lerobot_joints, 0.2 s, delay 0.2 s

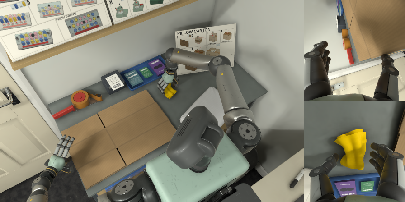R joints 95 28 -120 61 -65 19 33, 654 -282 41, 0 5 -100, -4 100 5, 80, tips 0 -50 145, 23 48 147, 0 48 147, -23 48 146. L joints 50 88 -93 98 13 31 64, 530 403 84, 67 -65 -37, -23 29 -93, 126, tips 0 81 142, 23 -73 146, 0 -73 147, -23 -73 147. Torso joints 740. Camera -99 259 1258, 48 -27 -83, -48 -88 1
{"right_j1.pos": 94.6, "right_j2.pos": 28.1, "right_j3.pos": -120.3, "right_j4.pos": 60.6, "right_j5.pos": -65.1, "right_j6.pos": 19.4, "right_j7.pos": 33.1, "right_grip.pos": 64, "right_thumb_x.pos": 0.0, "right_thumb_y.pos": -50.2, "right_thumb_z.pos": 145.1, "right_index_x.pos": 23.0, "right_index_y.pos": 48.1, "right_index_z.pos": 146.8, "right_middle_x.pos": 0.0, "right_middle_y.pos": 48.0, "right_middle_z.pos": 146.9, "right_ring_x.pos": -23.0, "right_ring_y.pos": 48.2, "right_ring_z.pos": 146.4, "left_j1.pos": 49.5, "left_j2.pos": 88.1, "left_j3.pos": -93.3, "left_j4.pos": 98.2, "left_j5.pos": 13.4, "left_j6.pos": 30.6, "left_j7.pos": 64.4, "left_grip.pos": 100, "left_thumb_x.pos": 0.0, "left_thumb_y.pos": 80.5, "left_thumb_z.pos": 142.1, "left_index_x.pos": 23.0, "left_index_y.pos": -72.8, "left_index_z.pos": 146.4, "left_middle_x.pos": 0.0, "left_middle_y.pos": -72.8, "left_middle_z.pos": 146.6, "left_ring_x.pos": -23.0, "left_ring_y.pos": -72.8, "left_ring_z.pos": 146.9, "t1.pos": 739.7}

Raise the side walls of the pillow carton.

{"right_j1.pos": 95.2, "right_j2.pos": 28.4, "right_j3.pos": -120.2, "right_j4.pos": 60.9, "right_j5.pos": -65.6, "right_j6.pos": 19.6, "right_j7.pos": 32.9, "right_grip.pos": 64, "right_thumb_x.pos": 0.0, "right_thumb_y.pos": -50.8, "right_thumb_z.pos": 145.1, "right_index_x.pos": 23.0, "right_index_y.pos": 48.8, "right_index_z.pos": 146.6, "right_middle_x.pos": 0.0, "right_middle_y.pos": 48.6, "right_middle_z.pos": 146.7, "right_ring_x.pos": -23.0, "right_ring_y.pos": 48.8, "right_ring_z.pos": 146.5, "left_j1.pos": 48.9, "left_j2.pos": 86.9, "left_j3.pos": -93.8, "left_j4.pos": 99.3, "left_j5.pos": 15.1, "left_j6.pos": 29.9, "left_j7.pos": 66.1, "left_grip.pos": 97, "left_thumb_x.pos": 0.0, "left_thumb_y.pos": 68.7, "left_thumb_z.pos": 147.2, "left_index_x.pos": 23.0, "left_index_y.pos": -72.8, "left_index_z.pos": 146.5, "left_middle_x.pos": 0.0, "left_middle_y.pos": -72.7, "left_middle_z.pos": 146.7, "left_ring_x.pos": -23.0, "left_ring_y.pos": -72.3, "left_ring_z.pos": 147.0, "t1.pos": 739.3}
